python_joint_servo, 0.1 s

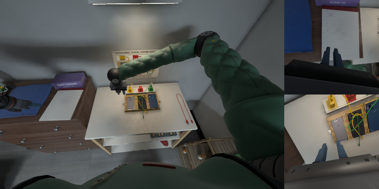R joints 89 17 -110 107 -108 73 102, 668 101 1007, 18 -3 -98, -12 -99 1, 31. L joints 41 101 -66 121 -101 36 11, 567 620 1067, 45 -13 -88, -27 -96 1, 13. Torso joints 858. Base. Head -6 50. Camera 138 -1 1612, 63 -7 -77, -10 -99 1
right.servo_j([1.553, 0.297, -1.922, 1.868, -1.891, 1.276, 1.778])
right.gripper.move(0.031)
left.servo_j([0.710, 1.769, -1.146, 2.105, -1.757, 0.634, 0.188])
left.gripper.move(0.013)
torso.move(0.858)
base.move(0.000, 0.000, 0.000)
head.move(-0.105, 0.872)

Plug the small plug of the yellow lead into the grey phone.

right.servo_j([1.569, 0.324, -1.932, 1.901, -1.814, 1.217, 1.502])
left.servo_j([0.703, 1.776, -1.128, 2.109, -1.744, 0.641, 0.183])
torso.move(0.851)
